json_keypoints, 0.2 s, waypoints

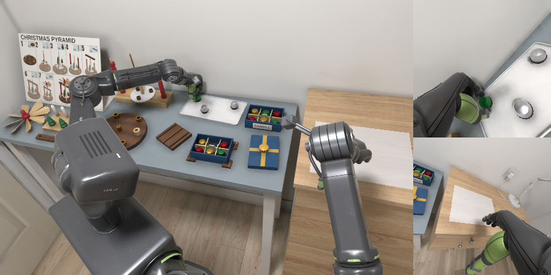R 474 -290 228, 0 0 -100, 100 0 0, 96, tips 15 -12 123, 21 106 124, 4 106 125, -13 107 122, -28 104 102. L 610 378 29, 3 1 -100, -98 -22 -3, 15, tips 15 -25 125, 15 -67 126, 6 -43 74, -10 -41 66, -21 -39 59. Base. Camera -12 -449 848, 42 55 -72, 71 -69 -11
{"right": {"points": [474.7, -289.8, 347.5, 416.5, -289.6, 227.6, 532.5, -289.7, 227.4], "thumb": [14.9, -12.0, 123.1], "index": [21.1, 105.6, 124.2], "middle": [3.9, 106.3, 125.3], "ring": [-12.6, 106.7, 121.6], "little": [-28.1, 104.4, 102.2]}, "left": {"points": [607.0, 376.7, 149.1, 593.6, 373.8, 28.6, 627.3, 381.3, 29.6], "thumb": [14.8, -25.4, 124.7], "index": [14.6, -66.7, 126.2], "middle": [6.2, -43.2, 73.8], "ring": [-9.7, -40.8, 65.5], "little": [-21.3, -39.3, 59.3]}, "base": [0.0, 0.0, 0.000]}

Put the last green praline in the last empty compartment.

{"right": {"points": [474.6, -289.7, 347.5, 416.5, -289.5, 227.6, 532.5, -289.6, 227.4]}, "left": {"points": [607.0, 377.0, 149.8, 600.6, 375.5, 29.6, 620.1, 379.8, 30.2], "thumb": [15.8, -28.4, 123.7], "index": [15.6, -62.7, 124.2], "middle": [6.2, -43.2, 71.8], "ring": [-9.7, -40.8, 63.5], "little": [-21.3, -39.3, 57.3]}, "base": [-0.1, 0.1, 0.000]}
